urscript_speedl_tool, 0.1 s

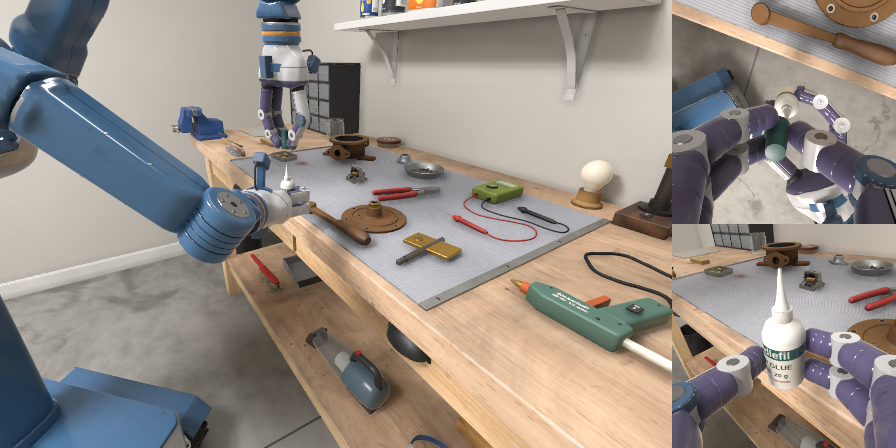R -91 226 597, 22 20 95, 97 0 -23, 21, tips 0 -19 145, 12 19 146, -12 20 146. L -85 124 608, -1 100 5, 76 4 -65, 6, tips 0 10 145, 12 -12 146, -12 -13 146. Camera 305, 0 43 90, 100 0 0

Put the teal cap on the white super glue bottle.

speedl(in_tool([0.000, 0.000, 0.000, 0.00, 0.00, 0.00]), a=5) # right
rq_move(242) # right
set_thumb([0.000, 0.000, 0.000]) # right
set_index([0.000, 0.000, 0.000]) # right
set_middle([0.000, 0.000, 0.000]) # right
speedl(in_tool([-0.014, 0.006, 0.054, 0.00, 0.00, 0.00]), a=5) # left
rq_move(255) # left
set_thumb([0.000, 0.000, 0.000]) # left
set_index([0.000, 0.000, 0.000]) # left
set_middle([0.000, 0.000, 0.000]) # left
